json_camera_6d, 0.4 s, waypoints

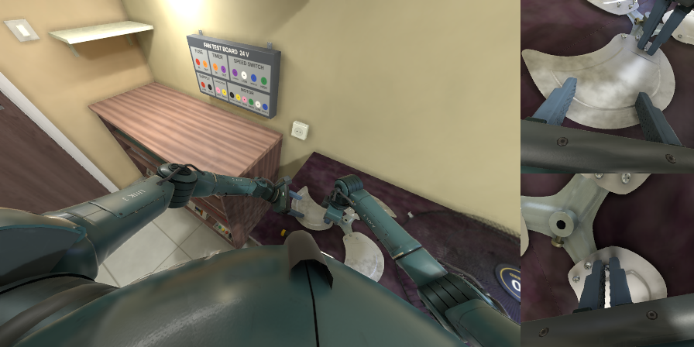R 262 177 678, 0 66 75, -51 64 -57, 7. L 161 134 719, 83 40 38, -6 75 -66, 72. Base. Head 11 49. Camera 1395, 0 -66 -75
{"right": {"position": [0.262, 0.177, 0.678], "rotation": [0.858, 0.383, -0.343, -0.514, 0.642, -0.569], "gripper": 0.007}, "left": {"position": [0.161, 0.134, 0.719], "rotation": [0.553, -0.530, -0.643, -0.056, 0.746, -0.664], "gripper": 0.072}, "base": [0.000, 0.000, 0.000], "head": [0.200, 0.850]}

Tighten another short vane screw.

{"right": {"position": [0.263, 0.177, 0.680], "rotation": [0.852, 0.396, -0.342, -0.523, 0.639, -0.564], "gripper": 0.010}, "left": {"position": [0.157, 0.148, 0.731], "rotation": [0.590, -0.513, -0.623, -0.057, 0.743, -0.666], "gripper": 0.073}, "base": [0.000, 0.000, 0.000], "head": [0.201, 0.847]}
